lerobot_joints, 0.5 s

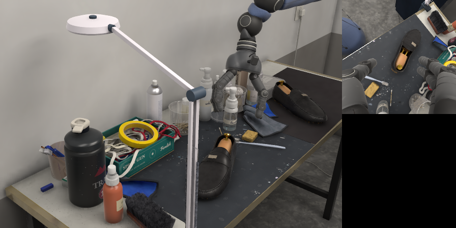R joints -34 113 39 113 -55 32 137, 694 -396 923, 17 47 -87, 98 1 19, 108, tips 0 -70 177, 15 60 178, -15 61 178. Torso joints 474. Camera 1010 764 1493, -9 -89 -45, -100 8 3
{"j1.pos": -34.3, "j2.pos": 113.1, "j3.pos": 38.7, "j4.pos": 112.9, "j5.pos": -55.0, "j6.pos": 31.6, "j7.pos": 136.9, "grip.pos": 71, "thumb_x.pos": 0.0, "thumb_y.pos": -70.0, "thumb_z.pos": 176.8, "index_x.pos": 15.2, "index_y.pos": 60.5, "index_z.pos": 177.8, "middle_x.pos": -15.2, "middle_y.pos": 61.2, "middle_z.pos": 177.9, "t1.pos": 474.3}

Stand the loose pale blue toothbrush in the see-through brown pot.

{"j1.pos": -24.0, "j2.pos": 120.5, "j3.pos": 33.3, "j4.pos": 115.4, "j5.pos": -68.1, "j6.pos": 34.4, "j7.pos": 99.9, "grip.pos": 46, "thumb_x.pos": 0.0, "thumb_y.pos": -52.3, "thumb_z.pos": 176.5, "index_x.pos": 15.2, "index_y.pos": 35.9, "index_z.pos": 162.9, "middle_x.pos": -15.2, "middle_y.pos": 37.1, "middle_z.pos": 163.4, "t1.pos": 473.5}
